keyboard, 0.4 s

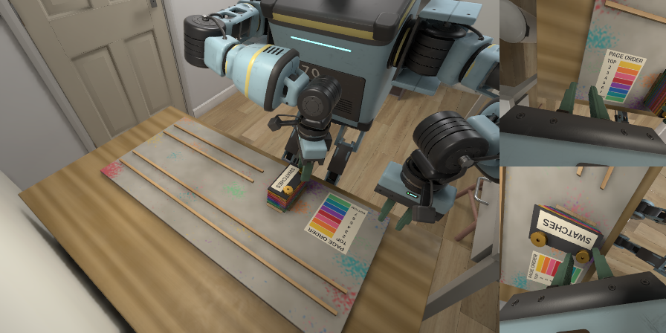R 131 477 449, -1 100 0, -1 0 100, 36. L 286 458 288, -1 100 0, -79 -1 61, 24. Base. Camera 561, -1 72 70, 100 2 0

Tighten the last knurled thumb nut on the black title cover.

R> f1 e35 x20
